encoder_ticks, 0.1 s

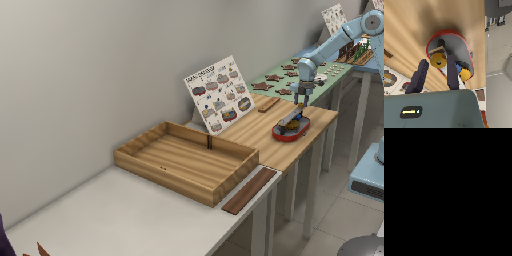R joints 24 24 21 115 -25 51 -89, 494 -56 957, -1 0 -100, -98 18 1, 40. Torso joints 489. Base. Camera -121 1568 1702, 56 -70 -46, -79 -61 -4
2319,2316,2286,3355,1760,2630,1038,40,489,0,0,2048

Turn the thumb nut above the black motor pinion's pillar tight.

2384,2328,2355,3352,1713,2640,764,40,488,0,0,2048
